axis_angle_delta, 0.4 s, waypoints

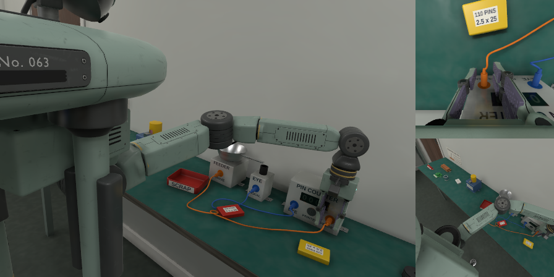R 593 -517 56, 0 0 -100, 27 96 0, 34. Base. Camera -141 -387 472, 89 33 -31, 38 -92 11

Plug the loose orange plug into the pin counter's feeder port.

position: -0.7 0.3 2.0; gripper: 7.0
base: 0.0 0.0 0.0
